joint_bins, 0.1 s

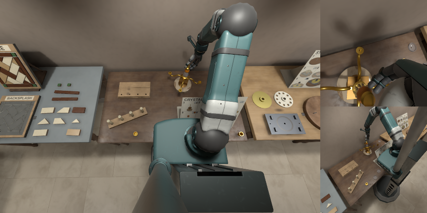R joints 7 47 93 40 54, 583 -31 264, -29 53 -80, 37 -70 -60, 45, tips 15 17 125, 24 77 125, 7 77 125. Torso joints 823. Base. Head 0 69. Camera -4 173 988, 36 0 -93, 0 -100 0

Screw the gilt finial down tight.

126 130 123 129 85 119 128 128 128 128 128 128 128 128 128 128 128 128 128 128 128
